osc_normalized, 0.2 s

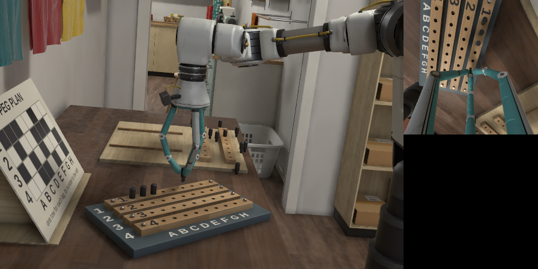R 513 -7 78, 0 0 -100, 41 -91 0, 9, tips 0 -11 199, 9 5 199, -10 5 199. Base. Camera 471 1026 453, 1 -96 -27, -100 -3 9

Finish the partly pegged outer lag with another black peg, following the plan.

[-0.003, -0.006, -0.032, 0.000, 0.000, 0.000, 1.00, 0.000, 0.000, 0.000, 0.000, 0.000, 0.000, 0.000, 0.000, 0.000, 0.000, 0.000, 0.000]
